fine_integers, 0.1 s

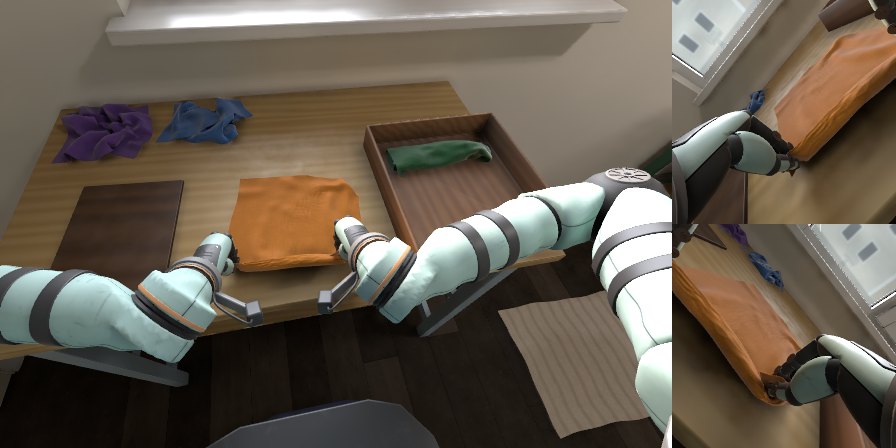R 436 -94 29, 18 1 -98, 98 8 18, 0, tips 14 31 105, 19 41 105, 3 41 107. L 437 95 29, 18 -2 -98, -98 9 -18, 0, tips 13 -35 105, 20 -42 106, 4 -38 105. Base. Camera 200 -16 491, 53 -14 -84, -18 -98 5
43588,-9435,2918,20407,22135,1978,0,1357,3129,10503,1911,4085,10498,327,4061,10654,43727,9543,2865,-20283,22285,-2059,0,1302,-3544,10520,1975,-4202,10552,432,-3804,10479,0,0,0

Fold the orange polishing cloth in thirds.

42991,-9468,2688,20439,22174,1939,0,1403,4625,9963,1664,3109,10048,395,3405,10292,43125,9538,2683,-20296,22296,-2020,40,1408,-5065,9930,1701,-3235,10172,427,-3398,10254,0,1,3
